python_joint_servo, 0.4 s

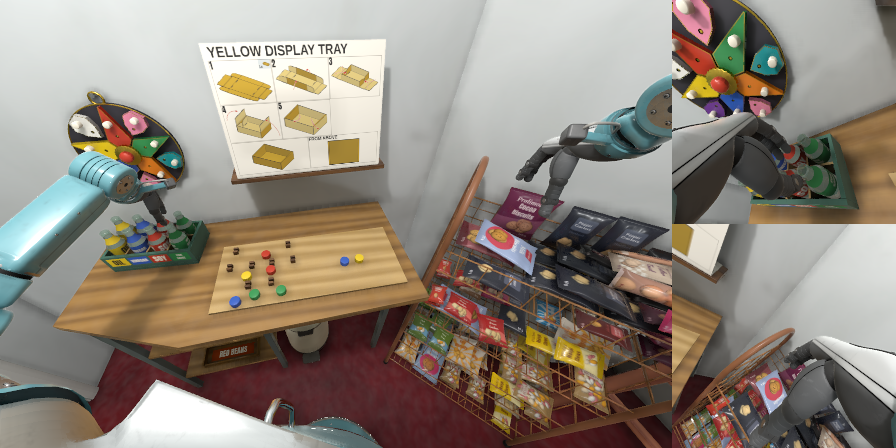R joints 74 39 -41 97 50 -99 36, 565 -254 338, 0 0 -100, 100 0 0, 96, tips 15 -12 123, 21 106 124, 4 106 125. L joints 9 64 8 96 34 -81 52, 439 607 179, 2 4 -100, -63 -78 -4, 34, tips 15 -22 124, 21 -72 125, 4 -72 125. Torso joints 384. Base. Camera 123 22 594, 69 19 -70, 26 -96 0
right.servo_j([1.298, 0.678, -0.712, 1.697, 0.870, -1.726, 0.632])
right.gripper.move(0.096)
right.move_thumb(0.015, -0.012, 0.123)
right.move_index(0.021, 0.106, 0.124)
right.move_middle(0.004, 0.106, 0.125)
left.servo_j([0.157, 1.121, 0.142, 1.684, 0.591, -1.411, 0.901])
left.gripper.move(0.034)
left.move_thumb(0.015, -0.022, 0.124)
left.move_index(0.021, -0.072, 0.125)
left.move_middle(0.004, -0.072, 0.125)
torso.move(0.384)
base.move(0.000, 0.000, 0.000)

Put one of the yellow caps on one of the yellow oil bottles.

right.servo_j([1.300, 0.676, -0.713, 1.701, 0.868, -1.730, 0.636])
left.servo_j([0.153, 1.123, 0.149, 1.683, 0.595, -1.411, 0.898])
left.gripper.move(0.035)
left.move_thumb(0.015, -0.023, 0.124)
left.move_index(0.021, -0.071, 0.125)
left.move_middle(0.004, -0.071, 0.125)
base.move(-0.001, 0.002, 0.000)
